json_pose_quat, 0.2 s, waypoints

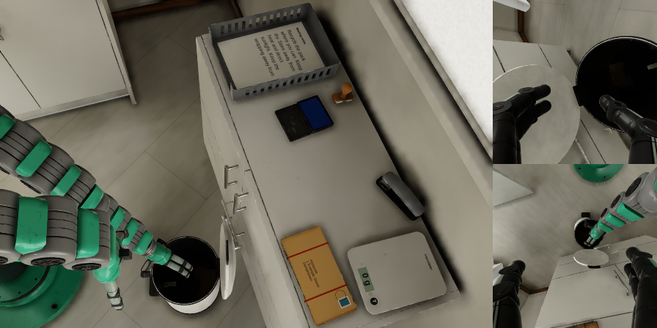R 647 -186 1004, 0 0 -100, -10 99 0, 126, tips 0 -75 146, 12 74 147, -12 74 147. L 724 -91 506, 56 -25 -79, -72 33 -61, 63, tips 0 41 146, 12 -39 146, -12 -39 147. Camera 867 -362 1943, 5 41 -91, 100 0 5
{"right": {"position": [0.647, -0.186, 1.004], "rotation": [0.000, 0.052, -0.999, 0.000], "gripper": 0.126, "thumb": [0.000, -0.075, 0.146], "index": [0.012, 0.074, 0.147], "middle": [-0.012, 0.074, 0.147]}, "left": {"position": [0.724, -0.091, 0.506], "rotation": [0.177, -0.512, 0.795, -0.272], "gripper": 0.063, "thumb": [0.000, 0.041, 0.146], "index": [0.012, -0.039, 0.146], "middle": [-0.012, -0.039, 0.147]}}

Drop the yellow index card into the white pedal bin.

{"left": {"position": [0.727, -0.095, 0.561], "rotation": [0.194, -0.506, 0.787, -0.296], "gripper": 0.065, "thumb": [0.000, 0.042, 0.146], "index": [0.012, -0.040, 0.146], "middle": [-0.012, -0.040, 0.147]}}
